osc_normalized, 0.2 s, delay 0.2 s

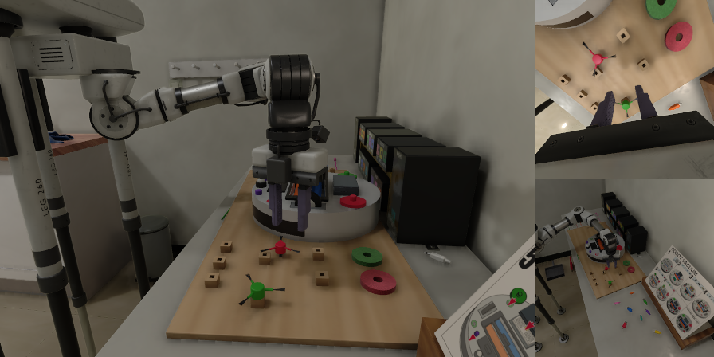R 684 -235 127, 1 1 -100, 93 -37 0, 37. Base. Camera 720 -696 339, -15 95 -29, 99 15 -2

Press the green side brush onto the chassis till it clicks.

[-0.082, -0.130, -0.164, 0.000, -0.004, -0.017, 0.33, 0.000, 0.000, 0.000]
